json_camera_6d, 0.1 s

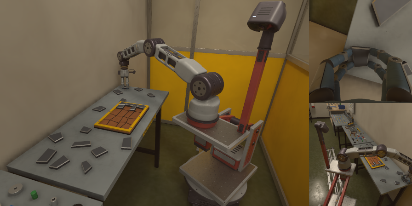R -245 -140 1516, -2 90 43, 11 43 -90, 39, tips 18 -26 147, 18 29 147, -18 26 146, -18 -26 146. Base. Camera 546, 2 -90 -43
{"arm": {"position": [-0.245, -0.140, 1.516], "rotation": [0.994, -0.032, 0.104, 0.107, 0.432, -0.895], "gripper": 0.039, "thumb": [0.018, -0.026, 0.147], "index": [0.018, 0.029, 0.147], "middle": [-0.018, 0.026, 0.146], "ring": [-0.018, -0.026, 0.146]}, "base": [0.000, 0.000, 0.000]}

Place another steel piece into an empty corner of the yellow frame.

{"arm": {"position": [-0.244, -0.136, 1.518], "rotation": [0.994, -0.033, 0.103, 0.107, 0.434, -0.895], "gripper": 0.024, "thumb": [0.018, -0.021, 0.145], "index": [0.018, 0.022, 0.145], "middle": [-0.018, 0.023, 0.146], "ring": [-0.018, -0.023, 0.146]}, "base": [0.000, 0.000, 0.000]}
